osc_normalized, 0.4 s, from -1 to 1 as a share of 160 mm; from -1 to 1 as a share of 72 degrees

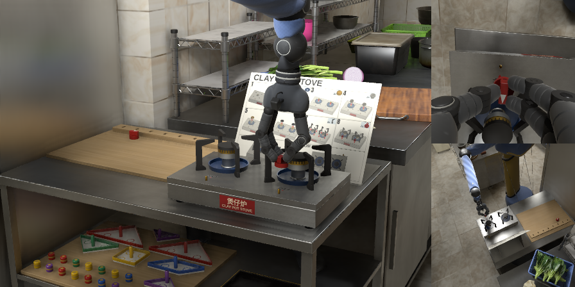R 224 -1007 950, 2 6 -100, 45 89 6, 6, tips 0 -14 176, 15 15 177, -15 14 177. Base. Camera -1323 -909 1450, 96 4 -29, 4 -100 -2

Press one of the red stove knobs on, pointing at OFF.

[-0.015, -0.007, -0.245, 0.000, 0.000, 0.000, 1.00, 0.000, 0.000, 0.000, 0.000, 0.000, 0.000, 0.000, 0.000, 0.000, 0.000, 0.000, -0.001]
